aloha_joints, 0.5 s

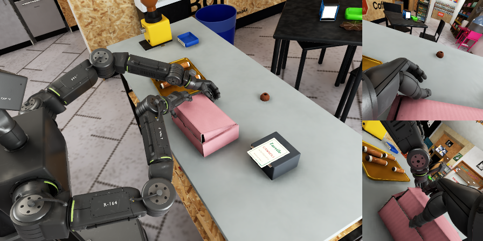R joints 74 12 -69 98 32 -68 50, 572 112 108, 33 20 -92, 79 48 38, 73, tips 11 -2 105, 18 83 105, 3 83 105, -10 84 102, -23 81 89. L joints 101 31 -121 66 92 -21 97, 742 147 57, 28 -73 -62, -84 -50 21, 24, tips 11 -19 105, 17 -55 105, 3 -56 105, -11 -56 102, -23 -58 91. Torso joints 611. Base. Camera 379 -653 812, 17 69 -70, 92 -36 -13
[1.769, 0.536, -2.108, 1.149, 1.607, -0.374, 1.689, 0.30, 0.011, -0.019, 0.105, 0.017, -0.055, 0.105, 0.003, -0.056, 0.105, -0.011, -0.056, 0.102, -0.023, -0.058, 0.091, 1.297, 0.217, -1.205, 1.712, 0.555, -1.194, 0.877, 0.91, 0.011, -0.002, 0.105, 0.018, 0.083, 0.105, 0.003, 0.083, 0.105, -0.010, 0.084, 0.102, -0.023, 0.081, 0.089, 0.611, 0.000, 0.000, 0.000]

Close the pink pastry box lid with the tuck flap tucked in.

[1.769, 0.535, -2.110, 1.149, 1.603, -0.370, 1.693, 0.26, 0.012, -0.022, 0.105, 0.017, -0.055, 0.105, 0.003, -0.056, 0.106, -0.011, -0.055, 0.102, -0.023, -0.058, 0.091, 1.202, 0.267, -1.233, 1.817, 0.387, -1.142, 0.949, 0.93, 0.012, -0.004, 0.105, 0.018, 0.083, 0.105, 0.003, 0.084, 0.105, -0.010, 0.084, 0.102, -0.024, 0.084, 0.088, 0.611, 0.000, 0.000, 0.000]
